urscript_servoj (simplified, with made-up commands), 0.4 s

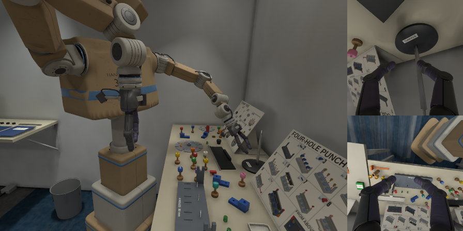R joints 130 32 -125 120 -63 21 48, 345 -249 1089, 1 0 -100, -57 82 0, 40, tips 0 -29 146, 0 28 147. L joints 64 50 -96 85 -22 -29 14, 545 353 887, 64 -3 -77, 5 100 -1, 48, tips 0 35 146, 0 -29 147. Torso joints 599. Base. Camera 698 -584 1291, -53 81 -26, 83 55 1
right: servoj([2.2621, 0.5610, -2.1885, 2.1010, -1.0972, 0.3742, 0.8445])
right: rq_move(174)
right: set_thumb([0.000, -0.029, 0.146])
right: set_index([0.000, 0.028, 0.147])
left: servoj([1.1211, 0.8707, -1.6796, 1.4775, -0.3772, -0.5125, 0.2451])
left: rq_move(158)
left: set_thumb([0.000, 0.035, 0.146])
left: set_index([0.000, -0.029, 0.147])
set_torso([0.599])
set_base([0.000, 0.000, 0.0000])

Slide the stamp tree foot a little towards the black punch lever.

right: servoj([2.2627, 0.5619, -2.1881, 2.1029, -1.0972, 0.3746, 0.8454])
right: rq_move(173)
left: servoj([0.9998, 0.5433, -1.6259, 0.8823, -0.2564, -0.5131, 0.3392])
left: rq_move(186)
left: set_thumb([0.000, 0.028, 0.146])
left: set_index([0.000, -0.026, 0.146])
set_base([0.000, 0.000, -0.0001])
